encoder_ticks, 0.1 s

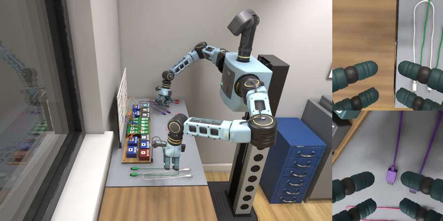R joints 93 77 -124 104 -84 46 -26, 431 -338 52, 15 27 -95, -67 -68 -30, 26, tips 19 -21 109, 19 21 109, -19 21 109, -19 -21 109. L joints 70 81 -81 111 -101 75 -59, 439 378 137, 12 0 -99, 0 -100 0, 20, tips 19 18 109, 19 -18 109, -19 -18 109, -19 18 109. Torso joints 739. Base. Camera 524 1174 854, -7 -87 -48, -100 6 4
3111,2929,638,3235,1093,2569,1756,26,19,-21,109,19,21,109,-19,21,109,-19,-21,109,2842,2974,1128,3311,904,2902,1375,20,19,18,109,19,-18,109,-19,-18,109,-19,18,109,739,0,0,2048

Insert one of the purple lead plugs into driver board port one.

3094,2899,651,3258,950,2694,1984,26,19,-21,109,19,21,109,-19,21,109,-19,-21,109,2842,2973,1127,3310,903,2901,1375,20,19,18,110,19,-18,109,-19,-18,109,-19,18,109,740,0,0,2048
